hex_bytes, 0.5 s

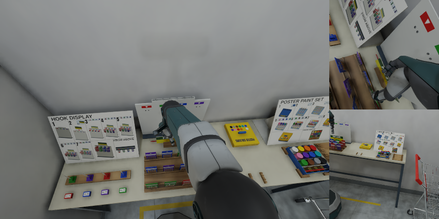R 22 635 313, 28 88 -39, -42 47 77, 60, tips 15 10 124, 21 84 125, 4 84 125. Base. Head 83 52. Camera 825, 0 78 62, 100 0 0

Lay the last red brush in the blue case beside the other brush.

7148F375D99F7C26B3603800800800800800800800800800800800800800800
